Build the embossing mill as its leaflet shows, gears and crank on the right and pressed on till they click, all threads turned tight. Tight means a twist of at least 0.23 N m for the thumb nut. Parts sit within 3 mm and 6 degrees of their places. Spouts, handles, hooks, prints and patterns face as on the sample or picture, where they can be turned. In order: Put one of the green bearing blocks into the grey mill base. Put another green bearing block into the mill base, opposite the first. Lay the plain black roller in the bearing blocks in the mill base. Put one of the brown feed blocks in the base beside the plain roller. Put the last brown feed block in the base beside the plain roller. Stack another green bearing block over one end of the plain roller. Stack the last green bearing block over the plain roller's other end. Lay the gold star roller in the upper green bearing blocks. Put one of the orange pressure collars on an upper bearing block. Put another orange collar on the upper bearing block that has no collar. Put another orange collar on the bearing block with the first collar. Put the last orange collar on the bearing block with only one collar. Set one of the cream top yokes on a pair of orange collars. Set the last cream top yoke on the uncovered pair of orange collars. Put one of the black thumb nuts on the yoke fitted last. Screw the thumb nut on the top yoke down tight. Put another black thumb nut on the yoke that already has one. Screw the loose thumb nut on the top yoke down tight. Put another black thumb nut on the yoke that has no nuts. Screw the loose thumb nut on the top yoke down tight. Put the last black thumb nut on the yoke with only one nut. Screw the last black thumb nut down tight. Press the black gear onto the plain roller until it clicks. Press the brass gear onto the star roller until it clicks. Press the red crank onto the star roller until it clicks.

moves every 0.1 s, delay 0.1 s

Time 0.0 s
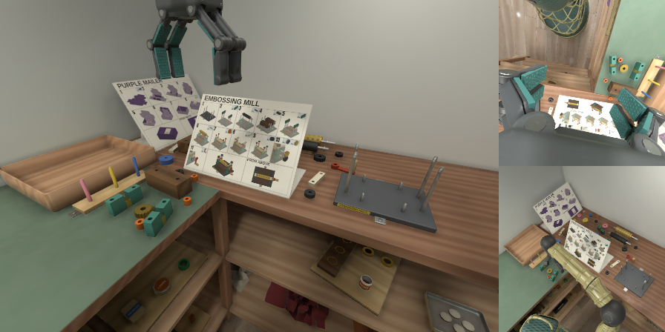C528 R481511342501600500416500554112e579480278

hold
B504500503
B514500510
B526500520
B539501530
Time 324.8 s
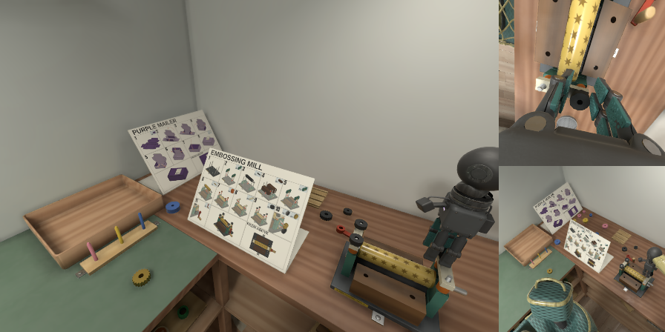C528 R620609342500600501555500583039e670541231

R522499486
R515499493
R505500503
R494500511
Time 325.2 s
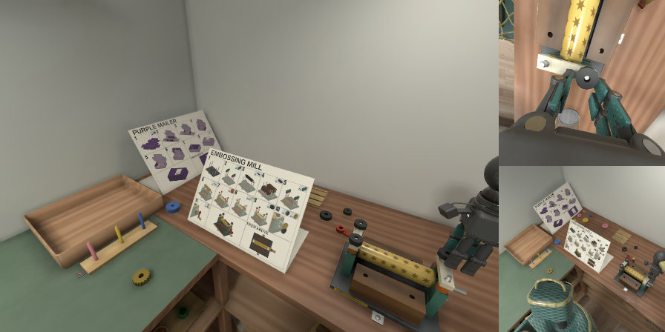C528 R628609338500600501555500583038e671542227

R482500516
R475500519
R477499515
R484499506e497500510
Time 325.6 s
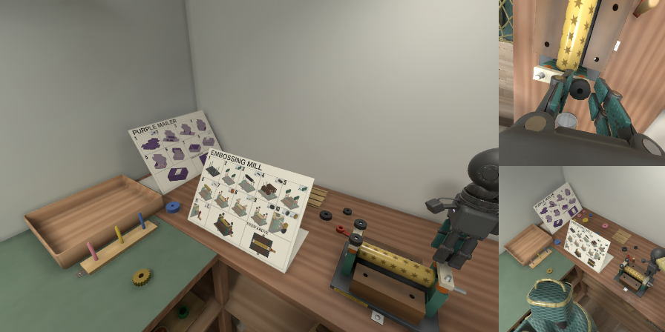C528 R622609343500600500555500583038e669540234

R495500496
R505500489
R517499484
R523499482
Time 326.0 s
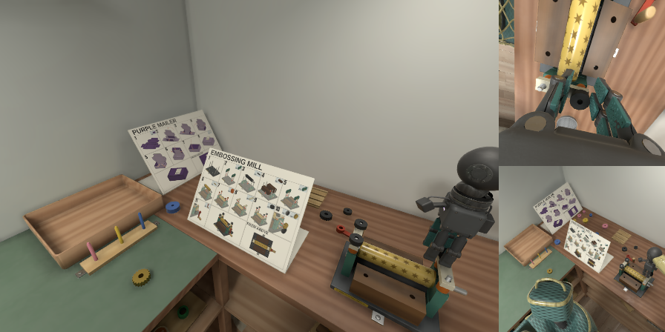C528 R620609342500600501555500583038e670541231

R522499486
R515499494
R504499503
R494500511
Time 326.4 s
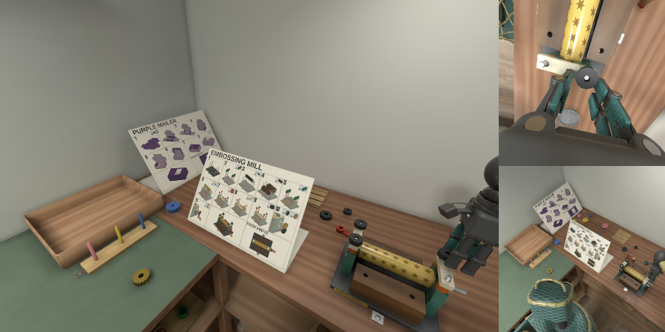C528 R628609338499600501555500583038e671542227

R482500516
R476500518
R477499515
R484499506
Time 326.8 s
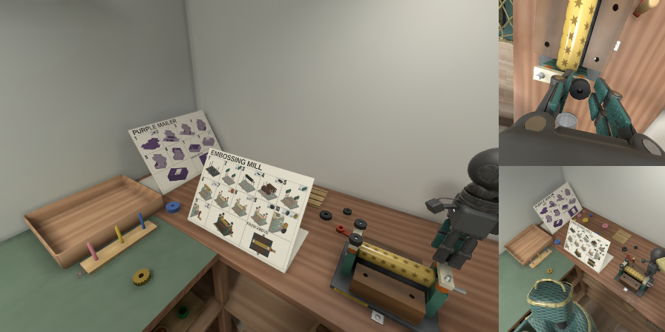C528 R621609343500600499555501583038e669540235

R494499497
R505500489
R517500484e508508480
R524500481
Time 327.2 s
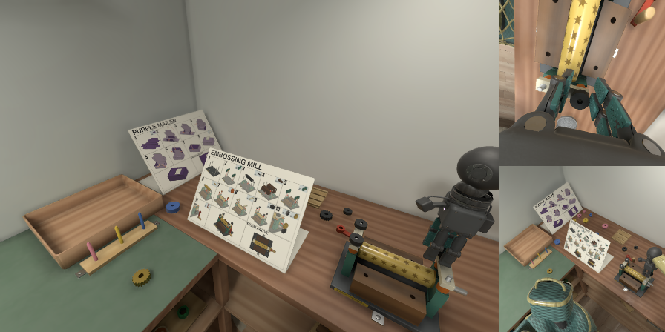C528 R619609343500600501555499583039e669539234

R522499485499500500500
R514499494
R504499504
R494500511
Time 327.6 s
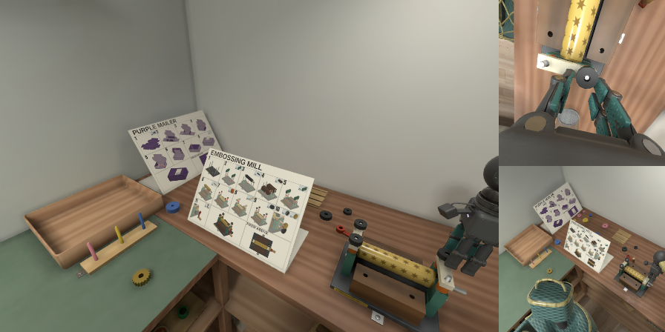C528 R628609338500600500555500583038e671542227

R483500515
R476500518
R477500515
R483500507
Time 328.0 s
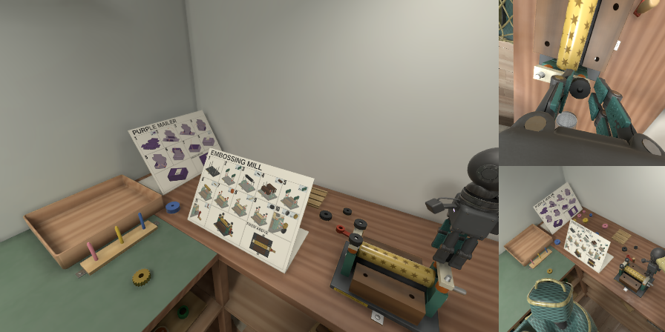C528 R622609343500600499555501584039e669541234

R494500497
R505499489
R517499484
R524499481
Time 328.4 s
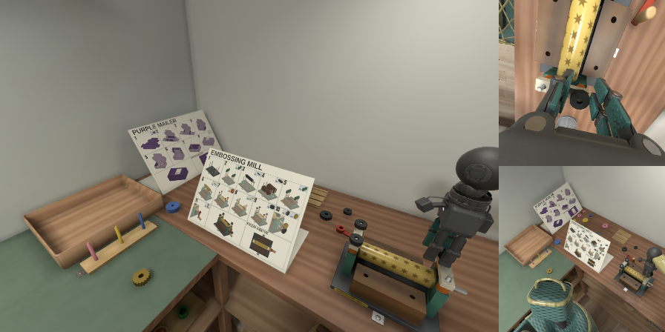C528 R619609343500600500555500584038e669540234

R522499486
R515498493
R504499503e501504501
R494500511
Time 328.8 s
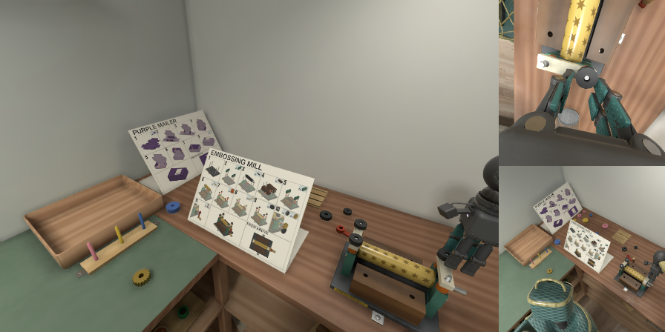C528 R628609338500600500555500584038e671542227

R483501516
R476500518
R477499515
R484499506
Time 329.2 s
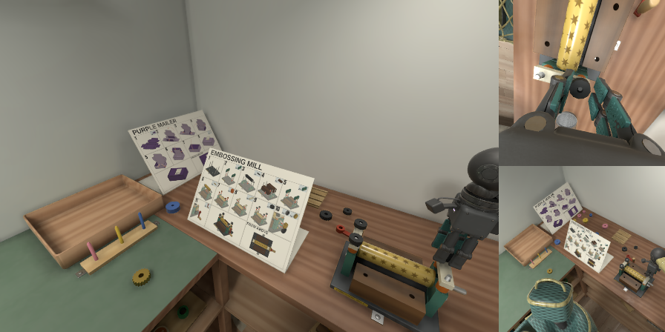C528 R622609343500600499555501584038e669541234

R495499496
R505500490
R512500491
R513500493500500500484
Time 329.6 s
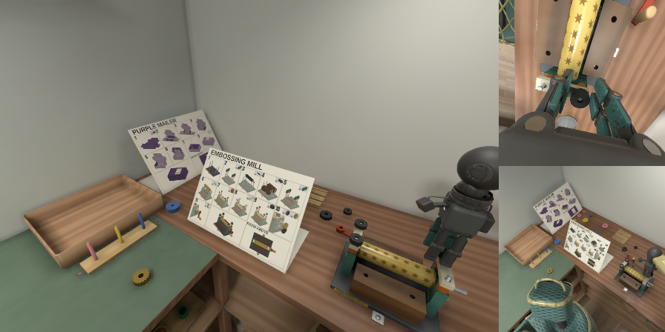C528 R619609343500600500555500584038e669540234

R508499496
hold
hold
R501500499499505500500
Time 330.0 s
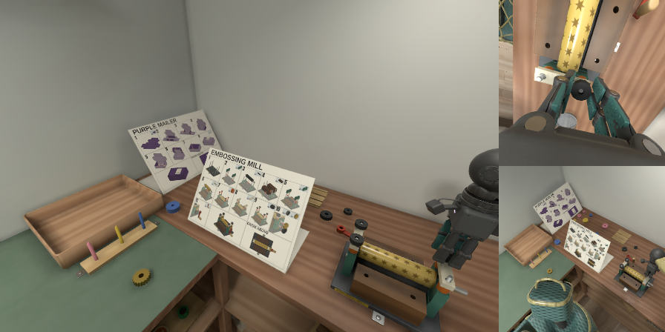C528 R623609341500600501555499584032e670541231

R501500499499524500500
R501500499499541500500e498493499
R501500498499532500500
R501499498499513500500
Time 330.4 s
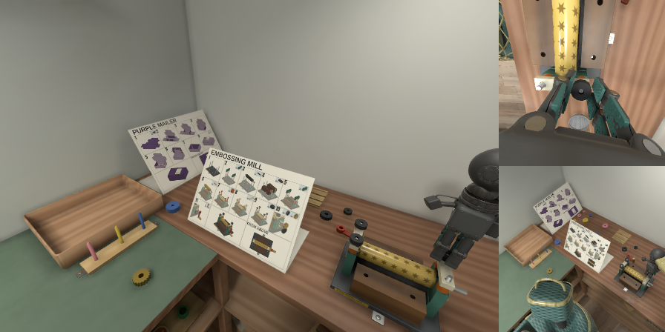C528 R623609341500600501578500563031e670539231

R501499498499504500500
hold
R500499499500500500500
hold
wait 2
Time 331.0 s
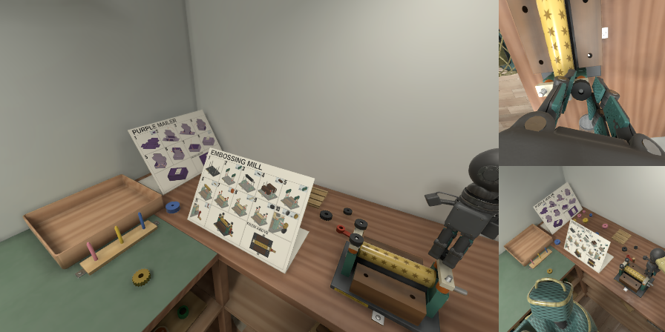C528 R623609342500600501584500554031e669539231

R500500500
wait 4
R500500500500500500511
hold
hold
R499499500
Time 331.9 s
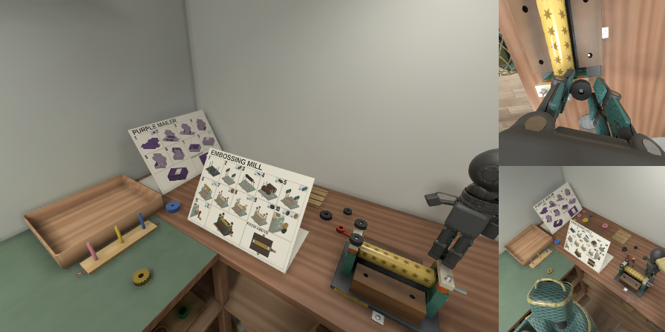C528 R623609342500600501584500554043e669539231

R499497499
R500494498499501500500
R499491501499502500500
R496488506
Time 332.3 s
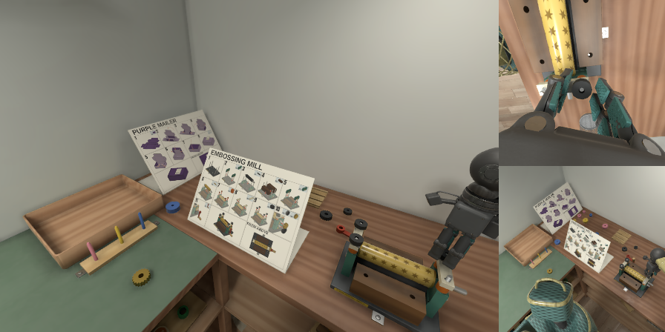C528 R623608341500600500584500554043e669538231

R491488515500500500514
R486489526500499500500
R483493536500498500500
R481497544499497500500
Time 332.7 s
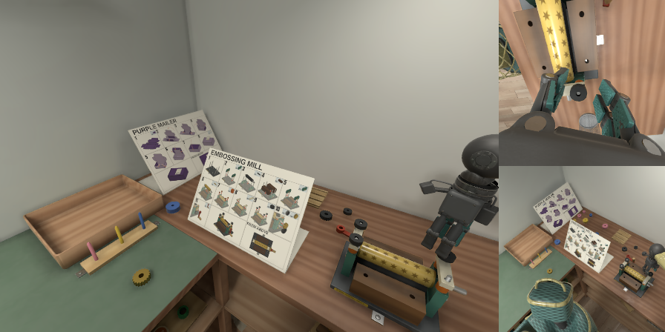C528 R620603348499600500585500553057e666535237

R482502547499496500500
R485508548500496500500
R490516547500496500500
R495522547501496500500
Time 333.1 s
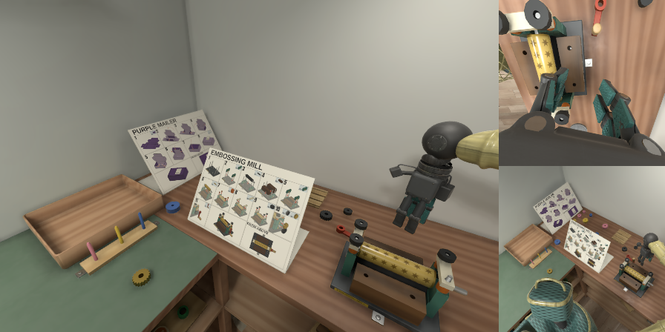C528 R612604369499600498581502558057e656536262

R498527546501496500500
R499528544501496500500
R498528544501496500500
R496528545501496500500
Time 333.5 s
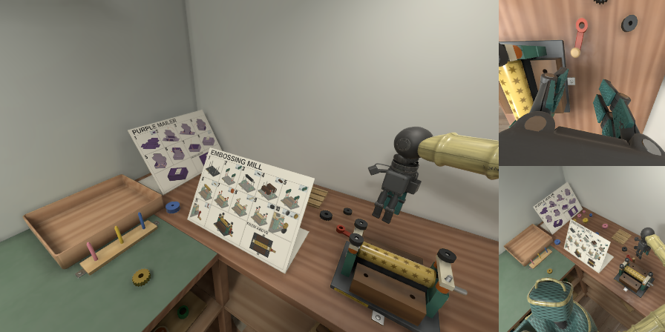C528 R611614387499600498578503562057e650542275

R494527545502496499500
R493526545502496499500
R492524544502497499500
R491523543502497499500
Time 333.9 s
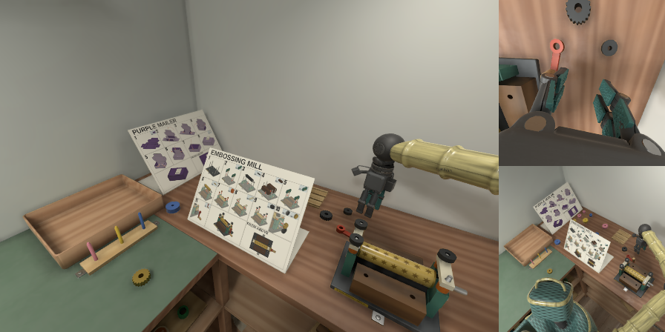C528 R608627409499600498574502567057e635554296

R492520537
R493516528501498499500
R496512519
R498508511
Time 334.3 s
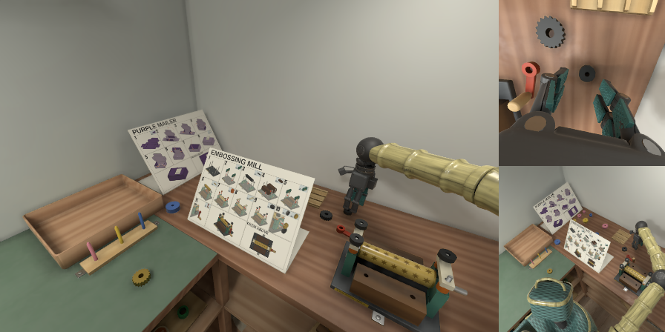C528 R605634422499600499572502570057e626560305

R499504505
R500501502501500499500
R500500500
hold
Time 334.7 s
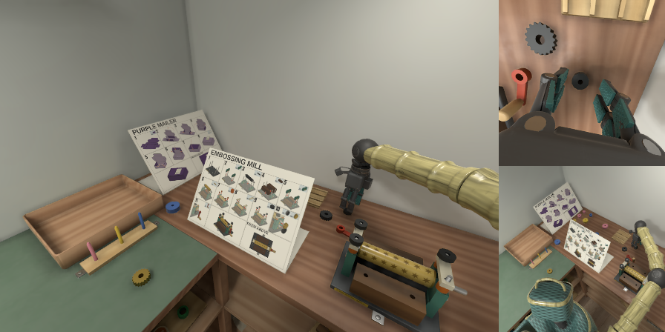C528 R604636425500600499571501570057e623562308

hold
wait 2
R501499499
hold
hold
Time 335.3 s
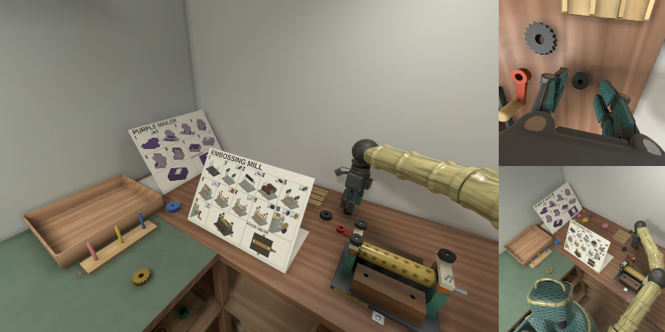C528 R604636425500600500571500570057e623562307

hold
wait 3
R498504500
R497510499
R497516499
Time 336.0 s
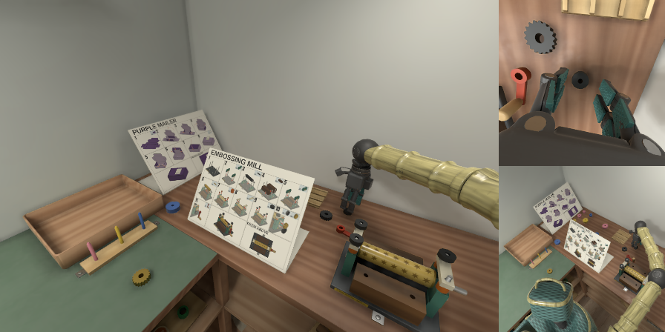C528 R604637425500600500572500570057e624563308

R498517499
R499515500
R499510500
R500504500
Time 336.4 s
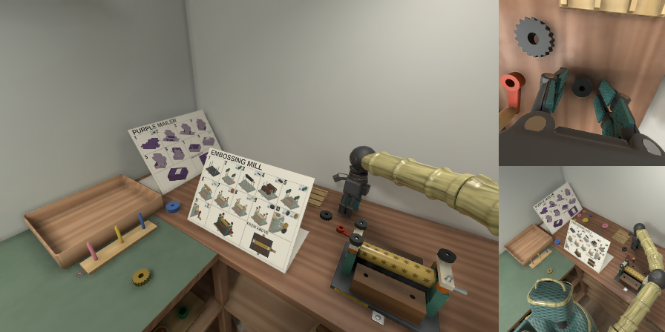C528 R604644425500600500572500570057e624566308

hold
R500499500500500500465
hold
hold
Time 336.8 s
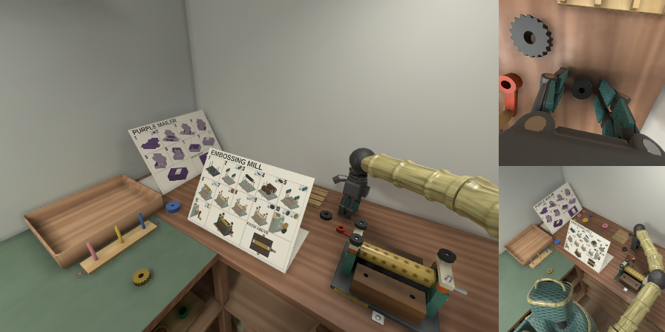C528 R604645425500600500571500570056e624566308

hold
hold
hold
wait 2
R500497499
